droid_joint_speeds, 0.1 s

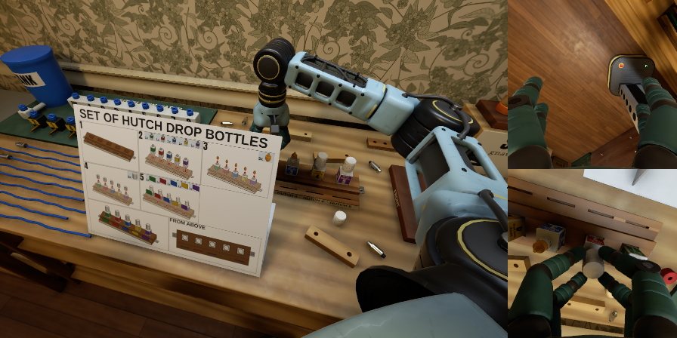R joints 73 58 -64 96 82 -102 -27, 494 -306 108, 0 0 -100, 47 88 0, 13, tips 19 -14 131, 19 15 131, -19 14 131, -19 -14 131. L joints 31 115 -13 119 -61 96 -69, 329 403 242, 0 0 -100, 0 -100 0, 112, tips 19 66 131, 19 -66 131, -19 -66 131, -19 66 131. Torso joints 679. Base. Head -30 48. Camera 121 -40 518, 58 -34 -74, -51 -86 0

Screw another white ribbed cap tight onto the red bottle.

[0.02, -0.02, -0.02, 0.00, -0.02, -0.03, -2.05, 0.88, 0.000, 0.000, 0.000, 0.000, 0.000, 0.000, 0.000, 0.000, 0.000, 0.000, 0.000, 0.000, 0.00, 0.00, 0.00, 0.00, 0.00, 0.00, 0.00, 0.00, 0.000, 0.000, 0.000, 0.000, 0.000, 0.000, 0.000, 0.000, 0.000, 0.000, 0.000, 0.000, 0.000, 0.000, 0.000, 0.00, 0.00, 0.00]
